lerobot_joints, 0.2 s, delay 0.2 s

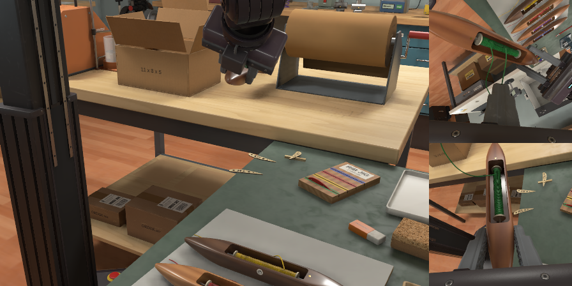R joints 67 49 -85 86 -67 36 -142, 437 -121 1070, -31 70 -64, 94 11 -34, 34. L joints 50 40 -53 104 -75 11 2, 411 3 1144, -20 -72 -67, 67 -60 44, 0. Torso joints 927. Camera 669 -804 1245, -34 86 -39, 93 37 1
{"right_j1.pos": 67.4, "right_j2.pos": 49.3, "right_j3.pos": -85.1, "right_j4.pos": 85.8, "right_j5.pos": -66.8, "right_j6.pos": 35.5, "right_j7.pos": -142.1, "right_grip.pos": 31, "left_j1.pos": 50.2, "left_j2.pos": 40.0, "left_j3.pos": -53.4, "left_j4.pos": 104.4, "left_j5.pos": -74.8, "left_j6.pos": 10.7, "left_j7.pos": 2.1, "left_grip.pos": 0, "t1.pos": 927.0}

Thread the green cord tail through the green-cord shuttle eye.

{"right_j1.pos": 69.4, "right_j2.pos": 44.5, "right_j3.pos": -88.8, "right_j4.pos": 79.2, "right_j5.pos": -70.4, "right_j6.pos": 39.9, "right_j7.pos": -143.4, "right_grip.pos": 22, "left_j1.pos": 58.0, "left_j2.pos": 33.0, "left_j3.pos": -67.5, "left_j4.pos": 98.0, "left_j5.pos": -68.0, "left_j6.pos": 10.4, "left_j7.pos": -4.0, "left_grip.pos": 0, "t1.pos": 926.6}
